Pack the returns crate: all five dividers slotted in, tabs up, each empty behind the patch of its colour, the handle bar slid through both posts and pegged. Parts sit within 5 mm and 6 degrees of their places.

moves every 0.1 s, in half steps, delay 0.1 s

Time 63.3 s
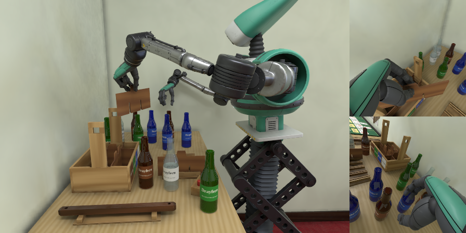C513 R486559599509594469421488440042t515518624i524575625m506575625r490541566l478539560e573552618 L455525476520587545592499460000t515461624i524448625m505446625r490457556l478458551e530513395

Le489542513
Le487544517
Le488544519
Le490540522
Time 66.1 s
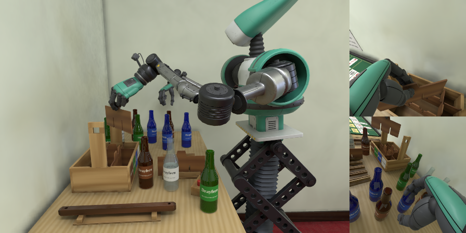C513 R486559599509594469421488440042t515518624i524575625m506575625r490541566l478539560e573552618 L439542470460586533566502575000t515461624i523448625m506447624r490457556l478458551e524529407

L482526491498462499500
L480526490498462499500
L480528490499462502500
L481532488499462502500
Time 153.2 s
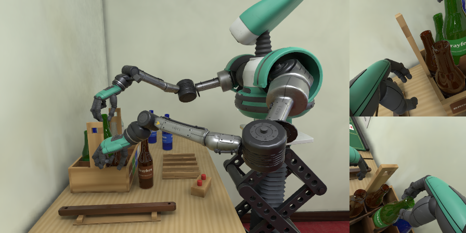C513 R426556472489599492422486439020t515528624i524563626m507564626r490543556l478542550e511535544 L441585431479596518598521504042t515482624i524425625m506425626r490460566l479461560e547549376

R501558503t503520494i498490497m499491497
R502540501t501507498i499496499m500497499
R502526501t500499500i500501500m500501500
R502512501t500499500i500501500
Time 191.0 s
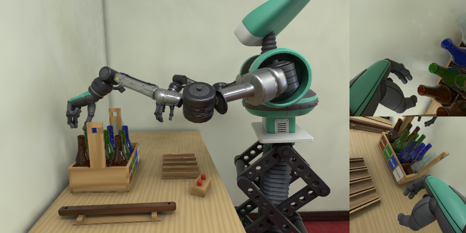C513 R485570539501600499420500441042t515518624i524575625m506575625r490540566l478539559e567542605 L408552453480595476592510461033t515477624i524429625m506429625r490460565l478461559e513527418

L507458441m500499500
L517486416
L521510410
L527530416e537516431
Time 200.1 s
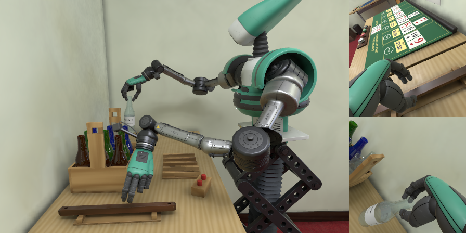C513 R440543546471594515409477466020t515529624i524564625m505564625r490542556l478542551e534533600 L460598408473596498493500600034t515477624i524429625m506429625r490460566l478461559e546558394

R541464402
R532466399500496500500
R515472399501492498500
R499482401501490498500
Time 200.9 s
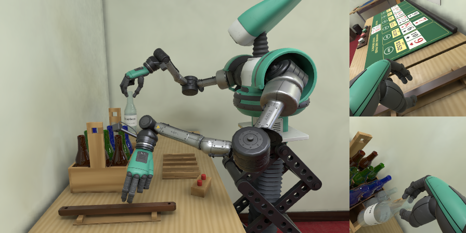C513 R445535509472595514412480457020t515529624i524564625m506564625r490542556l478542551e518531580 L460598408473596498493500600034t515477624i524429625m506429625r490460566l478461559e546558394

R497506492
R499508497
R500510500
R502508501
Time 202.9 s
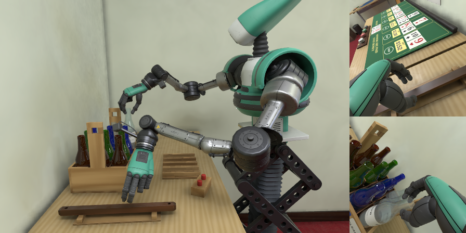C513 R444558505472595512413480455020t514529624i524564625m507564625r490543556l478542551e522541580 L460598408473596498493500600034t515477624i524429625m506429625r490460566l478461559e546558394

R501558503t501518494i498492498m499491496
R501542503t500506499i499497500m500497499
R502526501t500499500i500501500m500501500
R502512501t500499500
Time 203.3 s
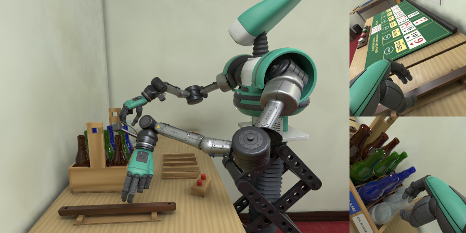C513 R444569506473596512413481455021t514528624i524564625m506565626r490543556l478542551e524545581 L460598408473596498493500600034t515477624i524429625m506429625r490460566l478461559e546558394

Rt500499500i500502500m500502500
Rt500498500i500502500m500502500
R500500500t500495500i500506500m500506500r500499501l500499501
Rt501495500i500507500m500506500r500500503
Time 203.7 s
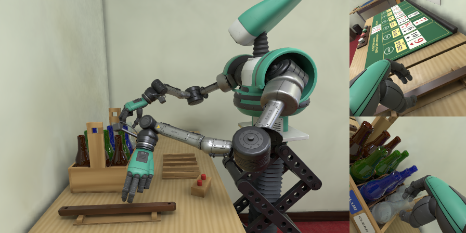C513 R444570506473596512413481455027t514525624i524567625m506568626r490543556l478542551e524546581 L460598408473596498493500600034t515477624i524429625m506429625r490460566l478461559e546558394

Ri500505500r500499504l500499504
Ri500501500m500501499r500497505 L500500500
R500486500r500498506l501499506e495488502 L497508501
R500474500 L495518502
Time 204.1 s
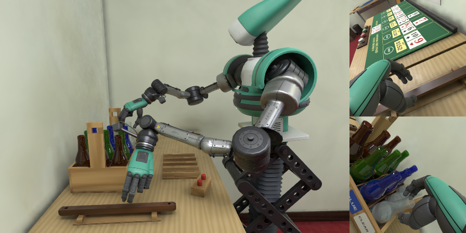C513 R444570506473596512413481455036t515521624i524573625m506572625r490540561l478540555e524545581 L460598408473596498493500600034t515477624i524429625m506429625r490460566l478461559e546558394

R504464501r500501503l501499504 L495534502502502501500
R511460504t500502500i500498500m500498500r500500502 L497544503t500499500i500502500m500502500
R534468517t500503500i499499500m500499500 L499542502t500493500i500507500m500508500
R557484530t501510498i499495499m500496499r500500499l500500499 L502528501t500489500i500511500m500512500
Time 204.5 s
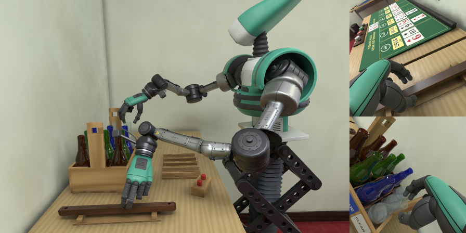C513 R446562507473596511413480455034t515522624i524571625m506571625r490540566l479539559e524542584 L459606409473596499494499600032t515477624i524430625m506430625r490460566l478461559e547560396

R568508541t500501500i500499500m500501500r500500501l501500500 L502514501t500489500i500510500m500510500
R568532545t500507499i500496500m500496500r500500499l500500499 Lt500497500i500505500
R558554545t499497501i500500501m500500501r500500501l500500501 Lt500498499i499501499m500502499
R548570544t500502500i500498500m500498500r500500499 Lt501488496i499505498m499506497r500499498l501500498
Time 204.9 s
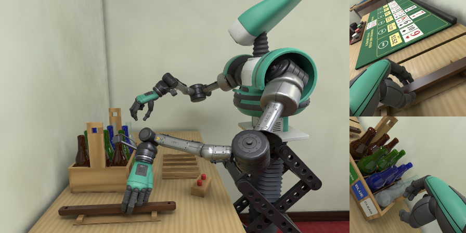C513 R458564514472595511413480455027t515527624i524569625m506570625r490540566l479539559e532543593 L459609409472596499494499600017t515470625i524438626m507438626r490460566l478461559e547561396

R539576538t500496501i500501500m500501500r500500501e552504543 Lt502478492i498509496m499509495r500500497
R533574532i500501500e545502534 L500494500t503477492i498510497m499511495r500500497l501500497
R520558520 L501482498t503477492i498511497m500512495r500500497
R509538510 L499470497r500500497l500500498
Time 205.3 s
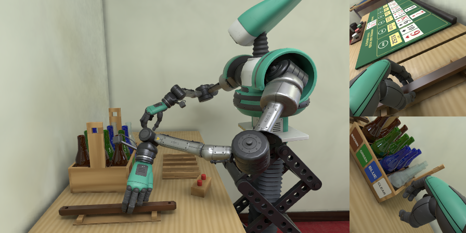C513 R467580522473596512413481455028t515526624i524568625m506569625r490540566l478539560e543545602 L459609409473596499494499600015t515469624i523439625m506439625r490460564l479461557e547561396

R502520505 L497464497500506500500i499512496r500500497l500500498
R502508501 L494462493500516500500t502477492i499511496r500500497l500499498e503480475
L490458486500526500500
L485456477499534502500r500499497l500499498
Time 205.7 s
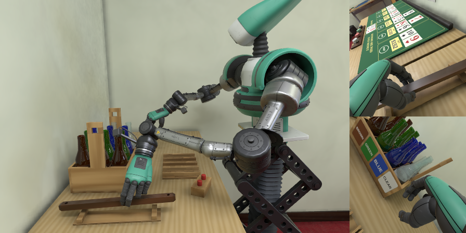C513 R468585524473596512413481455029t515525625i524569626m506569625r490540566l478539560e545546603 L458601408473596501502500600015t515469624i524440625m507439625r490460560l479460554e547557391

L478454473499536502500
L477456470502536501500
L475456469502538501500r500499499l500499498
L473456469500538500500
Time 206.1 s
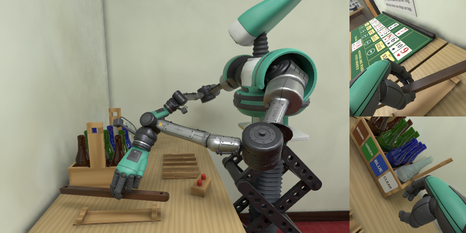C513 R468585524473596512413481455029t515525625i524569626m506569625r490540566l478539560e545546603 L454592402474596509529499596015t515469624i524440625m507439625r490459557l478459552e551551384

L473456470500536500500
L473458470501536503500r499499499
L471456470501536503500
L471456470499536502500e502470484
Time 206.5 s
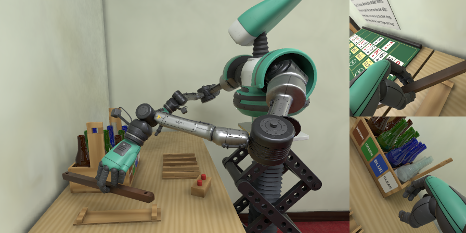C513 R468585524473596512413481455029t515525625i524569626m506569625r490540566l478539560e545546603 L448583396477596516554499584015t515469624i524440625m507439625r490458556l478458551e553545380

L469458469499536502500e496470488
L468460471500536500500
L468460473502536501500
L467460475501538503500
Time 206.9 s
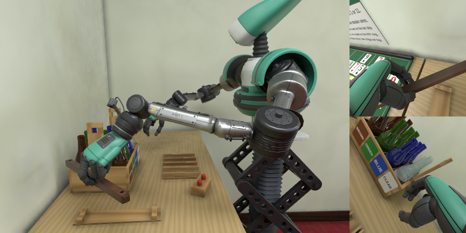C513 R468585524473596512413481455029t515525625i524569626m506569625r490540566l478539560e545546603 L442575390482596521572499569015t515469624i524440625m507439625r490458556l478458551e552541378

L467460475499538502500
L466460477500536500500
L468460484500536500500
L467462490499536502500
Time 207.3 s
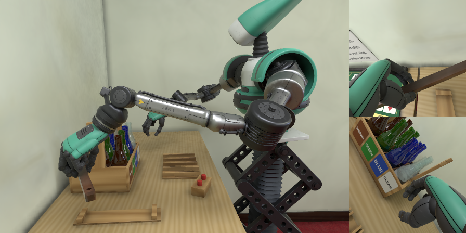C513 R468585524473596512413481455029t515525625i524569626m506569625r490540566l478539560e545546603 L434565384489596526590498544015t515469624i524440625m507439625r490458556l478458551e544536382

L469464497499536502500
L471468504499536502500
L476472512499536502500
L480476518499534502500
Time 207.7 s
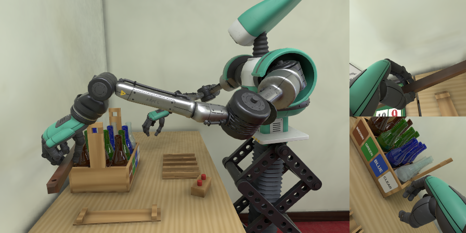C513 R468585524473596512413481455029t515525625i524569626m506569625r490540566l478539560e545546603 L428559384496596528598499518015t515469624i524440625m507439625r490458556l478458551e533530389

L488484521499526502500
L496492518500518500500
L498498510t504477491r500499500
hold
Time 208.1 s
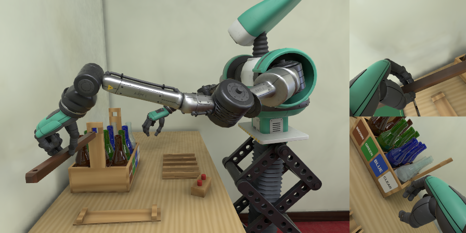C513 R468585524473596512413481455029t515525625i524569626m506569625r490540566l478539560e545546603 L426556388501596529600499501015t515469624i524440625m507439625r490458556l478458551e529526393

hold
hold
L503500499503500503500
L504502500507498505500
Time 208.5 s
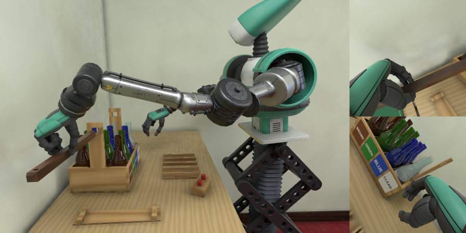C513 R468585524473596512413481455029t515525625i524569626m506569625r490540566l478539560e545546603 L425556388501596529600499501015t516469624i524439625m507439625r490457556l478458551e529526393

L504502500506498502500
L503500503
L501500509
L500500513
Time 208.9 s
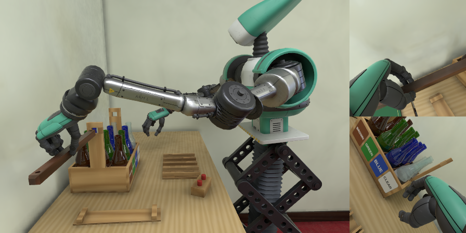C513 R468585524473596512413481455029t515525625i524569626m506569625r490540566l478539560e545546603 L426557389499595532600501501015t516469624i524439625m507439625r490457556l478458551e530528392

L500498517
L501498520
L500498522
L501500526
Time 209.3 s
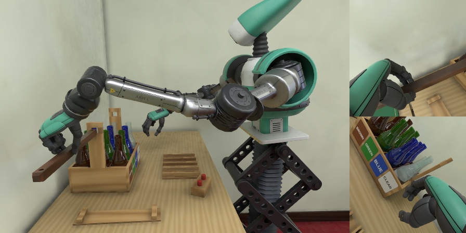C513 R468585524473596512413481455029t515525625i524569626m506569625r490540566l478539560e545546603 L426557392499595532600501501015t516469624i524439625m507439625r490457556l478458551e531530392

L501500537
L501498548t502478492m498512495
L501498566
L500498585e500512504
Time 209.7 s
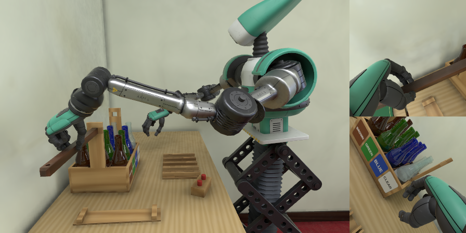C513 R468585524473596512413481455029t515525625i524569626m506569625r490540566l478539560e545546603 L426557400499595532600501501015t516469624i524439625m507439625r490457556l478458551e532532392

L499500598
L500500601
L502500597
L502498586
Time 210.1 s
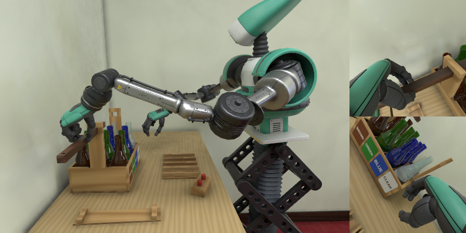C513 R468585524473596512413481455029t515525625i524569626m506569625r490540566l478539560e545546603 L425557419499595532600501501015t515469624i524439625m506439626r490457556l478458551e531535394

L500500568
L501500549
L501498530
L500498517
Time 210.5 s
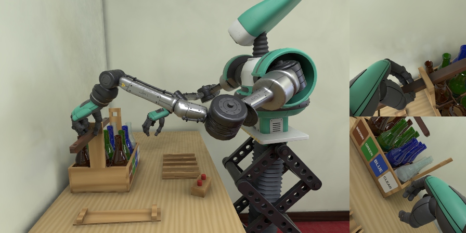C513 R468585524473596512413481455029t515525625i524569626m506569625r490540566l478539560e545546603 L425557436499595532600501501015t515469624i524439625m506439626r490457556l478458551e528537398

L500500506
hold
hold
hold
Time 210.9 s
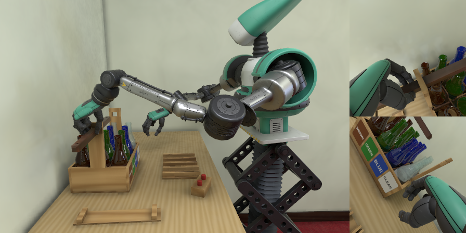C513 R468585524473596512413481455029t515525625i524569626m506569625r490540566l478539560e545546603 L425557437499595532600501501015t515469624i524439625m506439626r490457556l478458551e528537399

Rt500498500i500502500m500499500
Rt500491501i499511502m499492496
Rt500478502i497524502m499481479
Rt500473500i495527500m499476461
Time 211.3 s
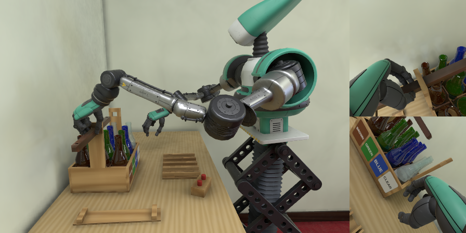C513 R468585524473596512413481455040t515515626i523582628m506559617r490540566l478539560e545546603 L425557437499595532600501501015t515469624i524439625m506439626r490457556l478458551e528537399

Rt500474497i493522496m500485459
Rt500483496i495513496m501495474
Rt500491498m501500489
Ri499503499m500500496
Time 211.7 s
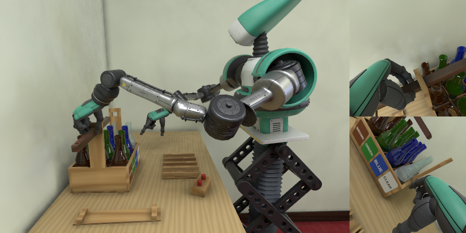C513 R468585524473596512413481455070t515489623i516604624m506544576r490540566l478539560e545546603 L425557437499595532600501501015t515469624i524439625m506439626r490457556l478458551e528537399

hold
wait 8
Lt501478492
Lt501485496i499507498m500508497
L499498502t500497499i500502499m500502499
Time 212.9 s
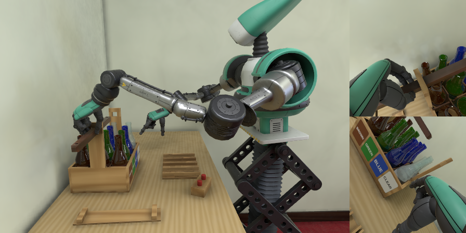C513 R468585524473596512413481455072t515488623i515605624m506544575r490540566l478539560e545546603 L425557437499595532600501501015t515469624i524439625m506439626r490457556l478458551e528537399

L500496500t501500500i500499500m500499500
Lt501501500i500498500m500498500
L502498501t500501500i500498500m500498500
Lt500502500i500497500m500498500
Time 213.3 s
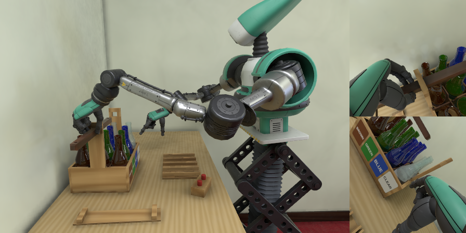C513 R468585524473596512413481455072t515488623i515605624m506544575r490540566l478539560e545546603 L425557437499595532600501501019t515471624i524437625m506437626r490457556l478458551e528537399

L500496500t500506500i500493500m500493500r500501502l500501501
L500484500t500507500i500492500m500492499r500502504l501503503
L500468500t500504500i499494500r500501503l501502505
L501454503498500499500r500501506
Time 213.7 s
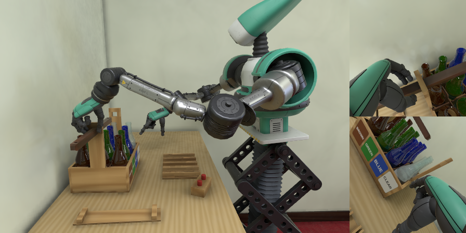C513 R468585524473596512413481455072t515488623i515605624m506544575r490540566l478539560e545546603 L425553437499595532600501501033t515477624i524429625m506429625r490459559l479461554e527536399

L501448513496500499500l500500502
L499454538493500497500r500501505l500500503
L499472564491500496500r500500502e475472531
L499492583491500496500r500500502l500500503
